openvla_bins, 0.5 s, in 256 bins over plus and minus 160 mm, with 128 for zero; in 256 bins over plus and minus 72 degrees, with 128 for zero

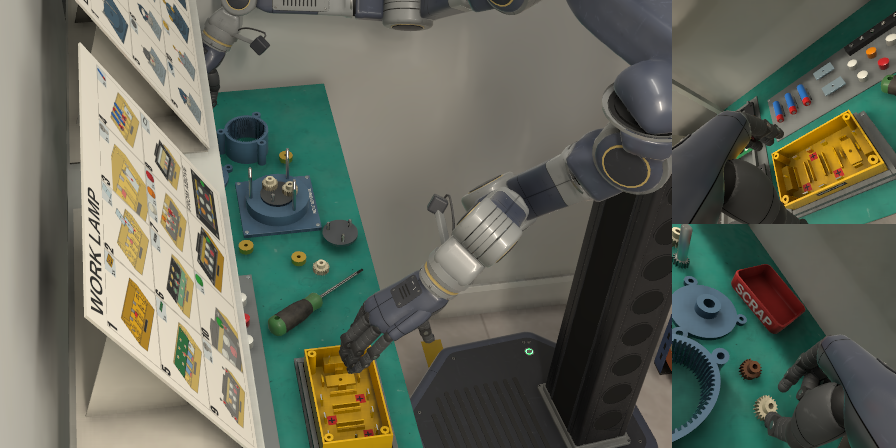R -256 -205 2084, -2 71 70, -79 41 -45, 12, tips 15 28 124, 15 67 125, 6 44 74, -10 40 66, -22 39 60. L 72 166 1552, -3 71 70, 96 -17 21, 96, tips 15 12 123, 21 -106 124, 4 -106 125, -13 -107 122, -28 -104 102. Base. Camera 2146, 3 -71 -70

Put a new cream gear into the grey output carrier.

128 137 138 128 128 128 32 128 128 128 128 128 128 128 128 128 128 128 128 128 128 128 128 128 128 128 128 128 255 128 128 128 128 128 128 128 128 128 128 128 128 128 128 128 128 128 128
